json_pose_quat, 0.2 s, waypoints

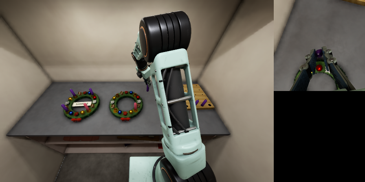R 594 43 197, 20 -28 -94, -81 -58 0, 18. Base. Camera 1 135 726, 70 0 -72, -1 -100 0
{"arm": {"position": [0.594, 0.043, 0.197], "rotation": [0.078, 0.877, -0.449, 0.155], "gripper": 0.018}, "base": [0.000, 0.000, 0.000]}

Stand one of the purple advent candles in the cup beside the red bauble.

{"arm": {"position": [0.603, 0.095, 0.196], "rotation": [0.076, 0.877, -0.448, 0.155], "gripper": 0.010}}
